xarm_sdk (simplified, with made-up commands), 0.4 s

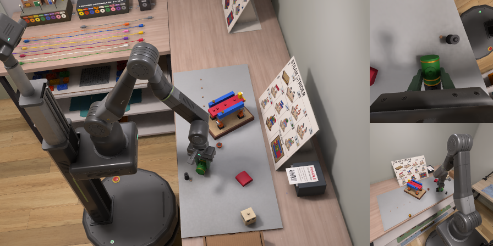R 476 -155 42, -1 0 -100, -91 42 1, 39. Base. Camera 524 -1143 1548, -6 63 -77, 99 -5 -12
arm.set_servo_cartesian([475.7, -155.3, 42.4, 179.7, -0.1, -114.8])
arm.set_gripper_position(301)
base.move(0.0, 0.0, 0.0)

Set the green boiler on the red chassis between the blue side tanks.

arm.set_servo_cartesian([483.2, -143.5, 86.5, 179.6, -0.1, -116.6])
arm.set_gripper_position(1)
